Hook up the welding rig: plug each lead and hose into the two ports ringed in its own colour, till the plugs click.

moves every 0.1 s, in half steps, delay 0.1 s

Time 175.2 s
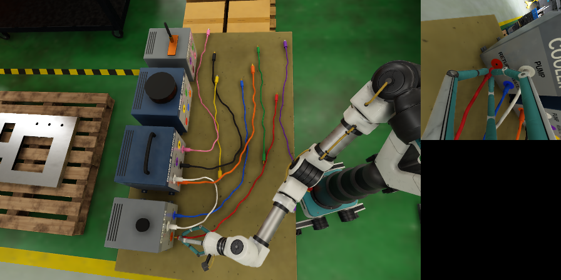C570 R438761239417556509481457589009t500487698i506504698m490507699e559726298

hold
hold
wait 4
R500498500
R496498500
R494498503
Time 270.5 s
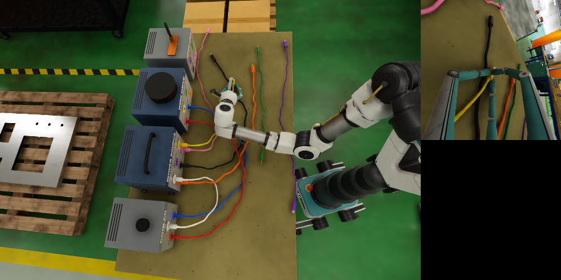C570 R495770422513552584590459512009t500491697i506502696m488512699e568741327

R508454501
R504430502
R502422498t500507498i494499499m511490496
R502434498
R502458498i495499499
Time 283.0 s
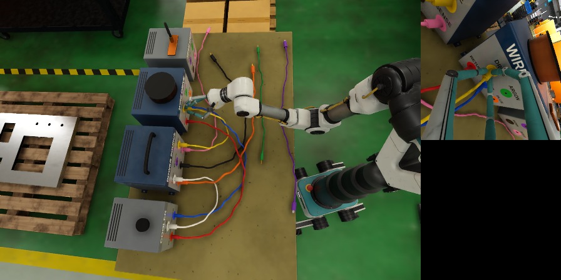C570 R444743377416554505479459589011t500485699i506503697m486505698e582747354

Rt499515495m519489492
Rt499515495
Rt499515495i495495498
R492500499t499514495m518490493
R494498499t499514495
R498498498t499511497i496496499m514492495
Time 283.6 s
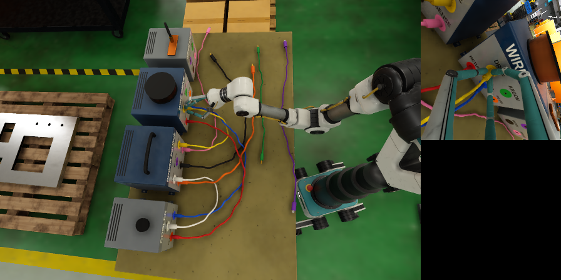C570 R444743377416554505479459589011t500485698i506503697m486506698e582747354

R500498500t500504499i499499499m505497498
R502496500t500499500i501500500m499500500
R506490499t500499500i501501500m499500500
R512480499t500498500i502501500m499501500
R522470504500502500500t500498500i503501500m499501500
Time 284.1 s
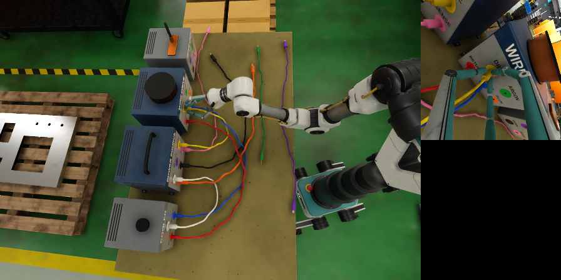C570 R444742377416554505479459589016t500482699i508504697m484507699e583747354

R533462513500506500500t500494500i507504501m495503500
R544472534500516498500i510506502m496504501
R548486558500526496500i509506502e512504499
R547506584499536494500t500499501i506505502m499502501
R545520604499544492500i503503501m499501500
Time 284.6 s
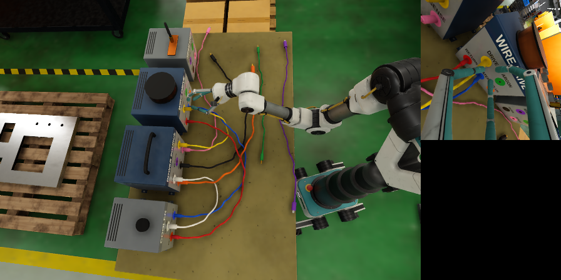C570 R453739388419556517492460591032t500477699i519511699m480511700e585748354

R540530615499548492500
R534532617499550492500m500501500
R532532619499550492500i501500500
R532532619497550492500t500499500e468490497
R532534621497550492500e464488504
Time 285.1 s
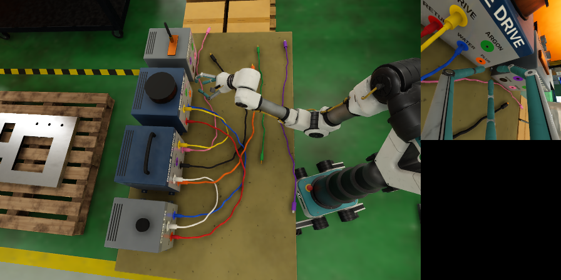C570 R460747414432561542521462590034t500476700i520512699m479512700e582748350

R530532622497550492500e459486510
R530534622497552492500e453482513
R528532622495552494500e448480519
R528530618495550494500
R527528612495546494500
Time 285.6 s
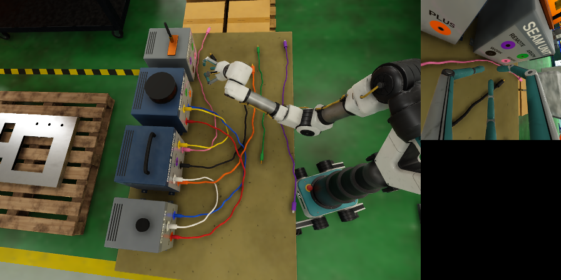C570 R467754440454565560549463579035t500476700i520512699m479512700e573744353

R523522590498536496500
R519514564498526498500
R512506535500516498500
hold
R504498504
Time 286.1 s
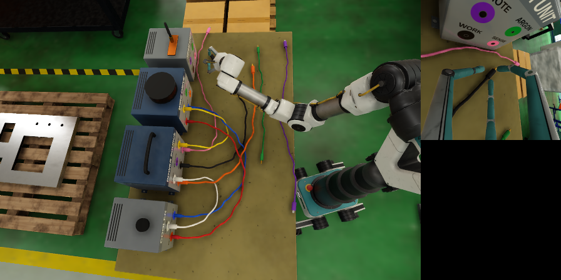C570 R470757452465567565560463571035t500476700i520512699m479512700e566741356

hold
hold
R505506510504498504500
R506516521511498507500
R512532539519498512500
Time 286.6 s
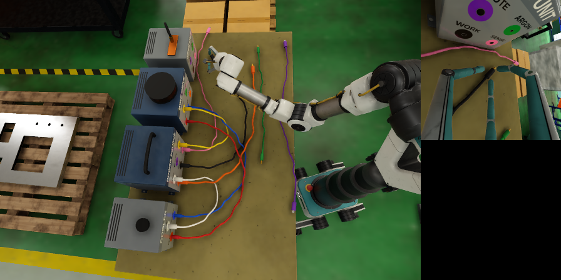C570 R471759454463564567560461570035t500476700i520512699m479512700e568742357

R513542549524498516500
R512546543521498512500
R507544531515498509500
R504538516e520504514
R501534508t500503500i498499500m502499500
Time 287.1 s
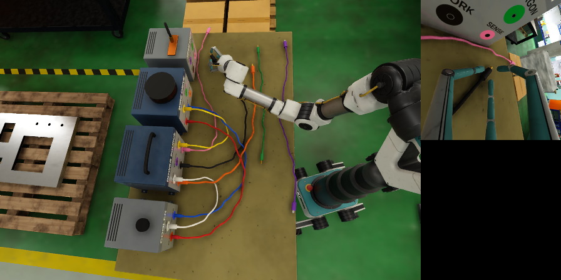C570 R472767462459554574562458566035t500476700i520512699m480512700e576745358

R500524502t500506500i496498500m504497500
R502518500m504497500
Rt500506500i496498500m504498500
R504508498t500504500i496498500m504498500
R504506500t500503500i496498500
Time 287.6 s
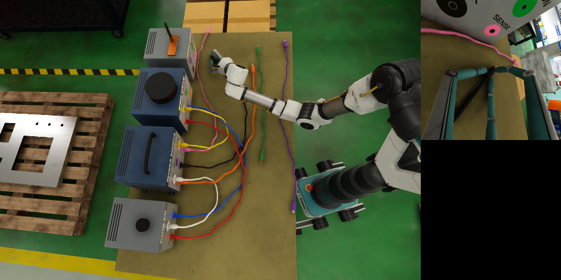C570 R471771462458553574563458566020t500485699i515509699m486510700e577745359

Rt500503499i497498499m503496499
Rt500508497i491494496m510492496
Rt500513495i485491493m517488492
R504498500t500513495i485492494m517487492
R504492500500500500500i487493495m516486493
